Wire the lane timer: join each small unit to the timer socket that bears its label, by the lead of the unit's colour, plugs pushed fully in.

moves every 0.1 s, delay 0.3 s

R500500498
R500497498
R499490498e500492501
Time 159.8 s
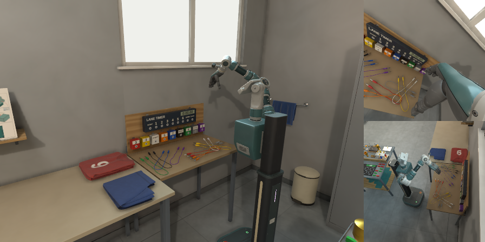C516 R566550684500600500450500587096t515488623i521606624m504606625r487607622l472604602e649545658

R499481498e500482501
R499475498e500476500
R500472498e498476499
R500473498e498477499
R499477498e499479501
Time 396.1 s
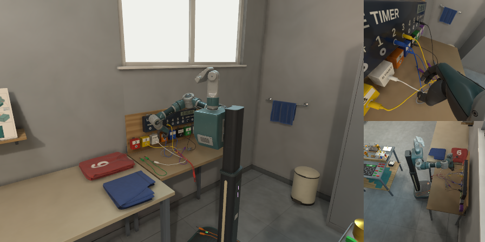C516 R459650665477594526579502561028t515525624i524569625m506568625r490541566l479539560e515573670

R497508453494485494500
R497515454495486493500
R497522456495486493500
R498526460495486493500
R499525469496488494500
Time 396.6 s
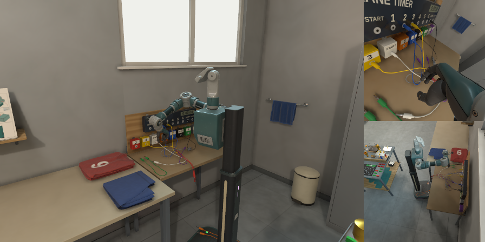C516 R459652640483598512561501580028t515525624i524569625m506568625r490541566l479539560e507574662

R500520479497490495500
R501512489
hold
R501500499500499500500
hold
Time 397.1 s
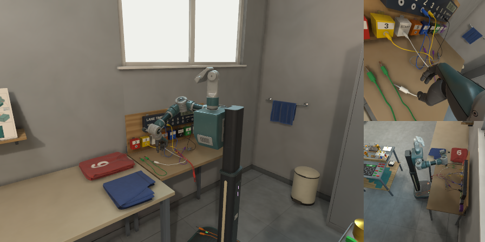C516 R458663626492600503544501590028t515525624i524569625m506568625r490541566l479539560e500581655

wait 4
R500500500
hold
hold
hold
R495501503500501500500t500501500i500501500
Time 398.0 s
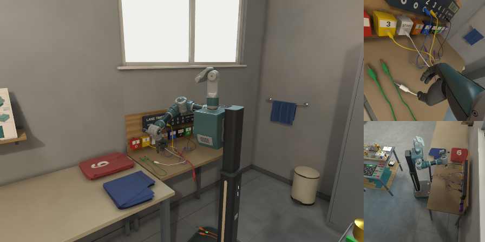C516 R458663626492600503544501590028t515525624i524569625m506568625r490541566l479539560e500581655

R489504507t501506499i499498500m500497499l500500499
R486512509501501500500t500502500i500499500m500498500l500499500e498516499
R488520507501501500500t500504499l500500499e498527500
R491528505t501510498i500495499m500496499r500500498l500500498
R494533503500501501500t500501500i500499500m500499500r500499500l501500500e501536500
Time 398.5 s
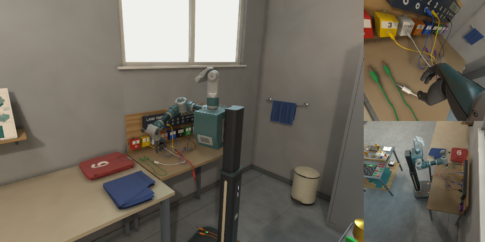C516 R454665629492600504545500589023t515529624i523568625m506566625r490541566l479539559e500584655

R497536501t500506499i499497500m500496499r500500499l500500499e503543500
R500535500500501500500t499494502i500501501m500502501r500500501l500500501e504541498
R501528499l500500501e504532496
R501522498e503525496
R501512499t500497500e502515498
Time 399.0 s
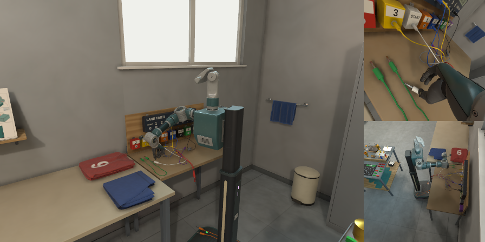C516 R451682631492600504546500589016t515534623i523565625m506563624r490540565l479539558e500603654

Re501507499
hold
hold
Rm500501501
hold
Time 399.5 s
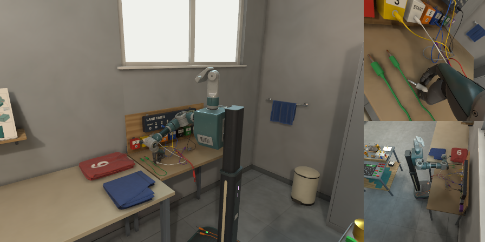C516 R451687631492600504546500589022t515528624i524566626m506565624r490540566l479539559e502610653

Rt501502500i500497500m500499501
R500501498t500504500i500494500m500497501
R500500497m500496501
R500500496t500504500
Rt501506498i500496498m500498499
R501500501t501514496i499493498m500495498r500500497l500500498
R502501505t502519493i498490496m499492496l501500497
R503500510t502517494i498490497
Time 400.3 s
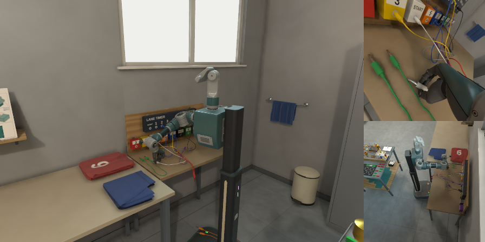C516 R451687630492600504546500589014t515532624i524560626m506562625r490540566l479539559e501610653

R504500513r500500497l501501497
R504500513
R503500510r500500497l500500498
R502500506t502515495i499491497m500494498r500500497l500500498
Rt502514495i499492497l500500498
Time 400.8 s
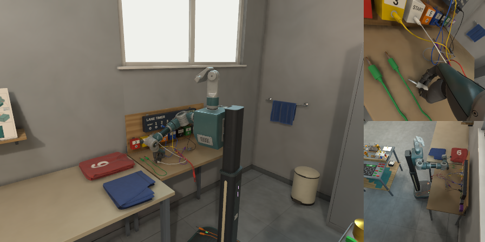C516 R452688635492600504546500589010t515535623i523559625m506560624r490540562l479539556e504609657

Rt502513496m500495498r500501497l500501498
Rt501511497i499493498l500501498
Rt501508498i499495499m500497499
Rt500503499i500498500m500499500r500500501l500500501
R501500499500499500500t500500499i500501500m500501500
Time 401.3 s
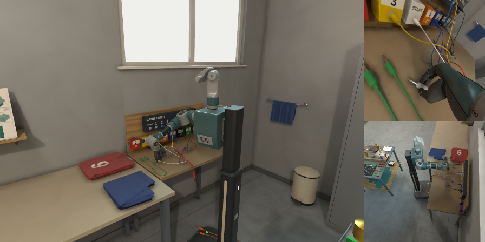C516 R453687637492600504546500589010t515535624i524559625m506560624r491541558l479540553e504608658

R501500499500493500500t500499500i500502500m500501500r500499501
R500500498500487500500t500499500m500502500l500499500
R500501498500489500500t500498500i500503500m500503500
Rt500498500m500503500
R500502499i500503499m500503500
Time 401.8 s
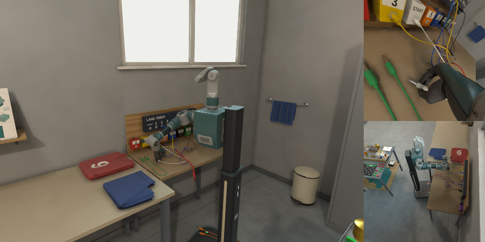C516 R453687637492600503540500591013t515532624i524560626m506561624r491541558l478540553e505607659

hold
Rm500503501
hold
Ri500499501
hold
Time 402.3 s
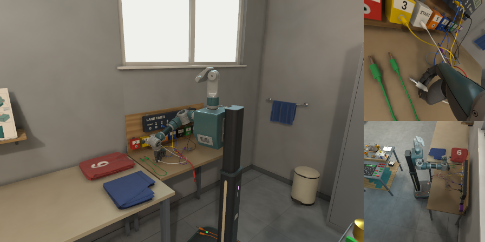C516 R453688637492600503534500594018t514531623i524564625m506564624r491540558l478539553e505607659

hold
R502501500501504500500t501500501i500498500m500501502r499500508l501500507
R503501500502508500500t501503501i500495500m500498501
R503501499502509500500m500497501
R502502498501508499500t500505500i500495500m500496501
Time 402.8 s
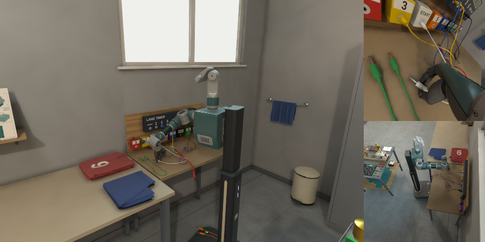C516 R453688637492600503534500594018t514530624i524563625m506564624r491540558l478539553e505607659

Rt500502500i500498500m500495500
Ri500500499m500495500
Rm500495500
Rt501507498i499496499m500499499
R501503499t501515496i499493499m500496498r500500498l500500498
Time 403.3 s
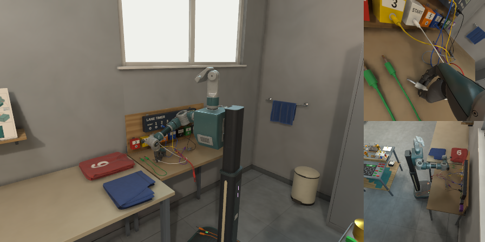C516 R453687637493600506545498589013t515531625i524559626m506559625r490540566l479539560e504608657

Rt502522492i498490497m500493496r500500497
Rt502523492i498489496m500492496l501500497
Rm499491496r500500497
R501502499t502521493r500500497l501500497
R504500498i498489496
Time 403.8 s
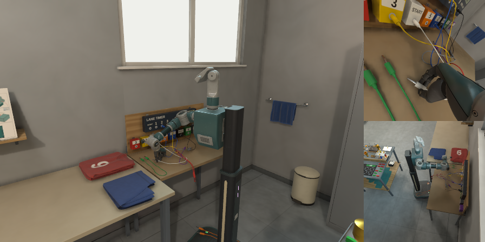C516 R454687637493600506545498589010t515534624i524558626m507558625r490540564l479539558e504608657

R507498496r500500497l500500498
R510498494r500501497l500500498
R510497493
R507496495r500501497l500501498
R502492498
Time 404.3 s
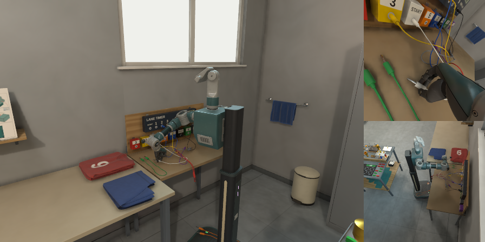C516 R455687636493600506545498589009t515534625i524558625m506558625r490540560l479539554e505608658

R500485499
R500477499i497488496r500501499l500501499
R501473499500501503500e501480507
R501471500500502506500e502474508
R501464502500502509500r500501499l500501499e506470512
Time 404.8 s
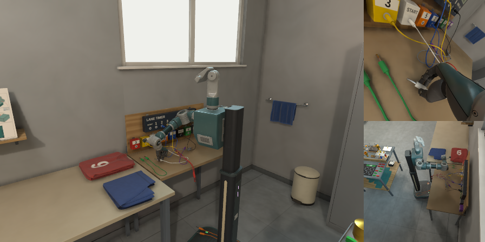C516 R457683635493600506545498589009t515534625i524558626m506558625r490541557l479540552e505605660

R500456505500503511500e508462513
R499453508500503511500e511458513
R497452511501503511500e513463512
R494455516501503511500e516470513
R492458521501503511500e517465510
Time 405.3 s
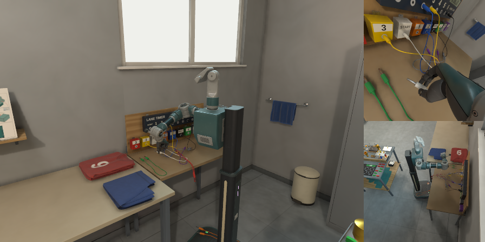C516 R457664637479598506548505587009t515534625i523558626m506558625r490542556l478542551e509587666

R489463527500503511500e519466510
R487467530501503511500
R485472534501503511500
R483476536501503511500
R481480538501503511500
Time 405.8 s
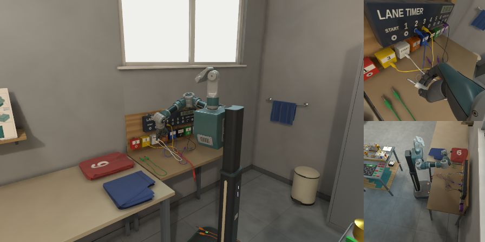C516 R452642648461592508551514585009t515534625i523558626m506558625r490542556l478542551e518571672

R480483537502503511500
R482488531502503510500
R487493524501503507500
R495502514499504502500
R502510508497506498500
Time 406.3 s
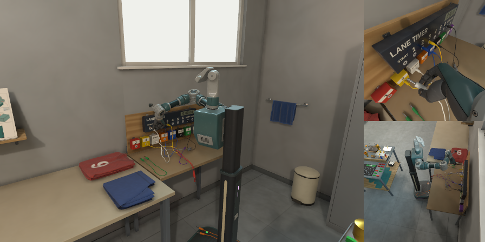C516 R442631667444582512552523582009t515534625i523558626m506558625r490542556l478542551e526569677

R505514504495508494500
R506514504494510492500t502520493i498487495m500492497r499501500
R506514504493511492500
R506514505492511493500
R506513505493509494500
